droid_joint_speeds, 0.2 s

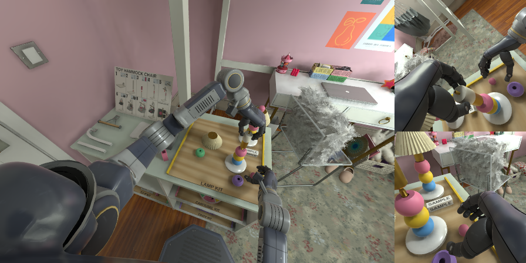R joints 31 -27 -33 117 -16 -37 55, 432 -122 89, 50 45 -74, 73 -67 9, 58, tips 15 10 124, 21 84 125, 4 84 125, -12 84 122, -27 86 109. L joints 5 66 -45 71 72 -90 -38, 498 -49 251, 0 0 -100, -1 100 0, 27, tips 14 -26 124, 23 -69 125, 6 -68 125, -10 -43 56, -22 -42 51. Torso joints 578. Base. Camera 94 37 678, 63 20 -75, 31 -95 1

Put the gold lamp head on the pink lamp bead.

[0.00, 0.00, 0.00, 0.00, 0.00, 0.00, 0.00, 0.39, 0.000, 0.000, 0.000, 0.000, 0.000, 0.000, 0.000, 0.000, 0.000, 0.000, 0.000, 0.000, 0.000, 0.000, 0.000, 0.00, -0.03, -0.01, -0.02, -0.02, 0.03, -0.04, 0.87, 0.000, 0.000, 0.000, 0.000, 0.000, 0.000, 0.000, 0.000, 0.000, 0.000, 0.000, 0.000, 0.000, 0.000, 0.000, 0.000, 0.000, 0.000, 0.00]
